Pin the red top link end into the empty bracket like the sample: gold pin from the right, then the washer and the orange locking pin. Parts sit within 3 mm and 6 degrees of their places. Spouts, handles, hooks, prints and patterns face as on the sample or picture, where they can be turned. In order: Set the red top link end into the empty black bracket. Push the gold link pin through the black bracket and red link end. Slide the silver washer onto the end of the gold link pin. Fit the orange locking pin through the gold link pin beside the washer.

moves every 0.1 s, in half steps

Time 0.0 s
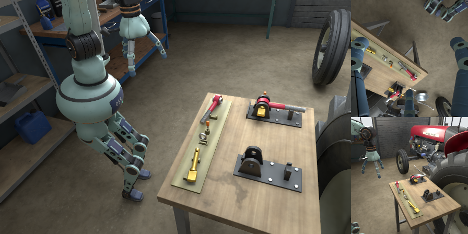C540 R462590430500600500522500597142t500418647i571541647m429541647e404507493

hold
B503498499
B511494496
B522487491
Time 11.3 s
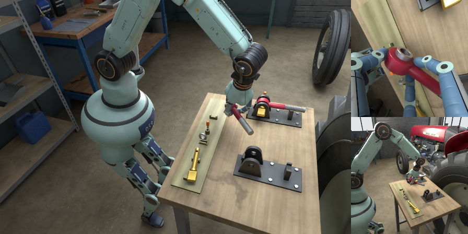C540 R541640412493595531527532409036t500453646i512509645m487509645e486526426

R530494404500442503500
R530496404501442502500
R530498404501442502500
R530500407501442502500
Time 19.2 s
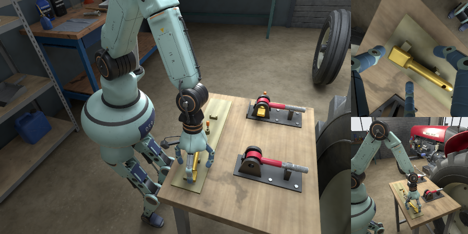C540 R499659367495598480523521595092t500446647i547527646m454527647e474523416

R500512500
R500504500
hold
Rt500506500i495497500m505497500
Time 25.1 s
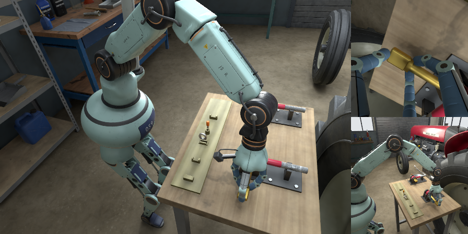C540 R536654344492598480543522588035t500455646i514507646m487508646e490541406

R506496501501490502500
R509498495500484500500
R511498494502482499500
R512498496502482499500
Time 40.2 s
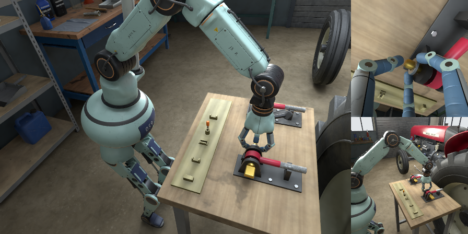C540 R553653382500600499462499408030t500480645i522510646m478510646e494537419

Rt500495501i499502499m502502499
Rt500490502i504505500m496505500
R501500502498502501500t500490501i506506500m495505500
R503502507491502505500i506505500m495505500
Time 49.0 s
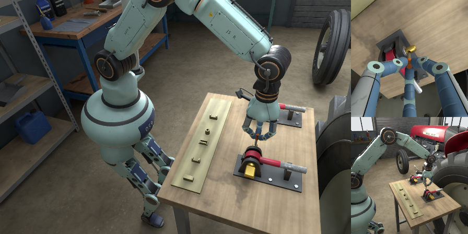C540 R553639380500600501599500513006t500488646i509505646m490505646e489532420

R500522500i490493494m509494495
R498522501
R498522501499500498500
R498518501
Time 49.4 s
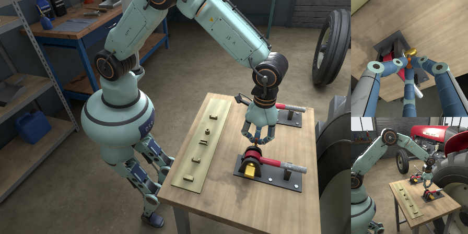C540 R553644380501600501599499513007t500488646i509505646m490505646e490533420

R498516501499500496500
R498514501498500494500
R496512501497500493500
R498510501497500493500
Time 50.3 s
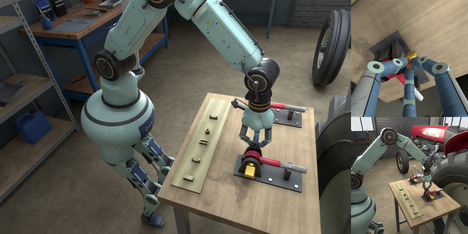C540 R552648380506600499599494513007t500488646i509505646m490505646e490532420

Rt500506498i493495496m507495496
R500498500t500502499i497498499m502498499
R500496500t500499500i501501500m499501500
R500494500t500497500i503502500m497502500
R500488500t500496500m497502500
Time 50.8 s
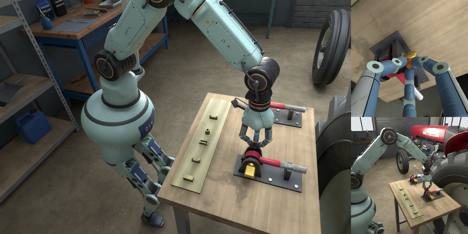C540 R552647380506600499599494513011t500486646i511506647m488506647e489532420

R499480498i502501500
R490474503t500499500i503502500m498501500
R479474509501500502500t500496500i506503500m495503500
R459482520501500504500t500484500i516509500m485509500
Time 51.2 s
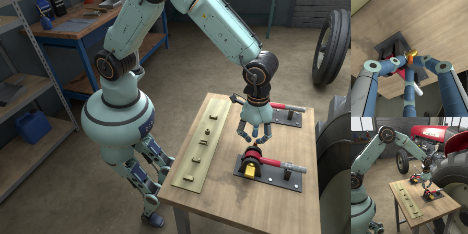C540 R550642381506600499599494513018t500483646i514509647m485508646e486529422

R442494526501500507500t500480500i518510500m482511500
R436498529501500507500i514508500
R437500527502500509500
R452500520
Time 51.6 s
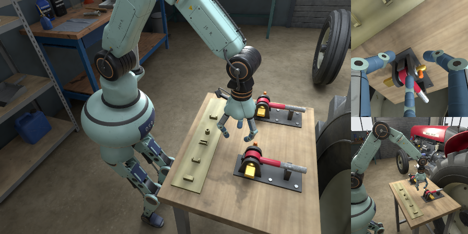C540 R537641387501600499599499513057t500463646i531518647m468518647e480523426

R472500513501500504500t500499500
R489500506
hold
hold
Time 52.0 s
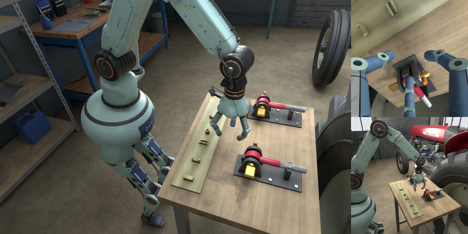C540 R533641389499600500599501513059t500462646i532519647m467519647e478521427

R500500500
hold
hold
hold
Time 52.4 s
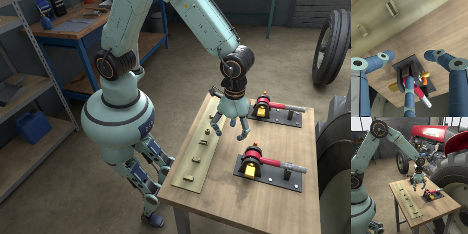C540 R533641389499600500599501513059t500462646i532519647m467519647e478521427

hold
hold
hold
hold
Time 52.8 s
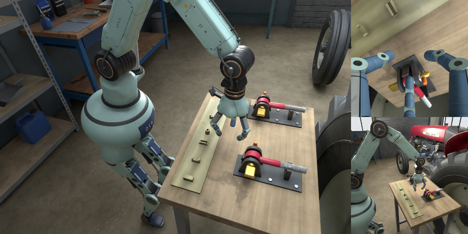C540 R533641389499600500599501513059t500462646i532519647m467519647e478521427

done
